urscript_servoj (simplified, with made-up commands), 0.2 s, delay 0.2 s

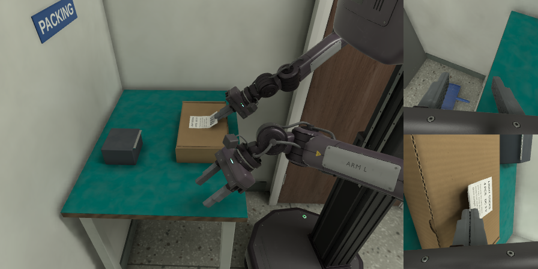R joints -36 18 -15 106 21 -20 107, 388 -250 101, 77 -11 -63, 63 -9 78, 0. L joints 13 33 -71 100 50 -54 38, 483 135 154, 75 13 -64, 17 -98 1, 60. Torso joints 931. Base. Camera 532 555 685, -8 -77 -64, -99 11 -1
right: servoj([-0.6296, 0.3170, -0.2626, 1.8552, 0.3694, -0.3534, 1.8685])
right: rq_move(255)
left: servoj([0.2317, 0.5827, -1.2389, 1.7423, 0.8790, -0.9497, 0.6695])
left: rq_move(115)
set_torso([0.931])
set_base([0.000, 0.000, 0.0000])

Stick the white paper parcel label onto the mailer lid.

right: servoj([-0.6302, 0.3156, -0.2630, 1.8546, 0.3705, -0.3468, 1.8701])
right: rq_move(222)
